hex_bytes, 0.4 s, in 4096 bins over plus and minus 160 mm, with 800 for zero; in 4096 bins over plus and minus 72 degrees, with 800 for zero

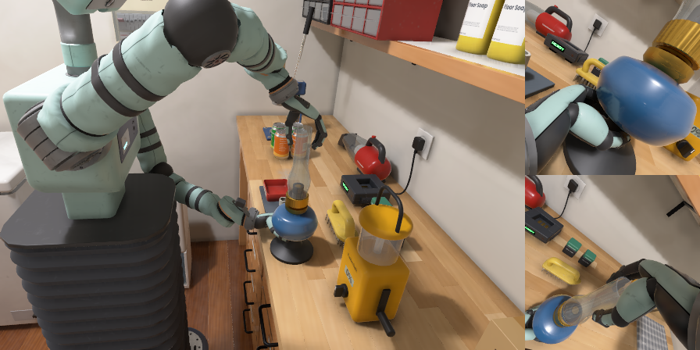R 105 301 711, -2 100 0, 99 2 -12, 42, tips 13 12 105, 20 67 106, 5 67 105. L 106 577 714, 60 17 -78, -79 0 -61, 31, tips 13 -18 104, 18 -59 105, 3 -62 106. Base. Camera 622, 2 48 88, 100 -4 0

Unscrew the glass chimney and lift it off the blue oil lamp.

8017FE7FC7FF804D677848008008008008008008008008007FF7FD7FD800800800CE4800800800800800800800800800800800800
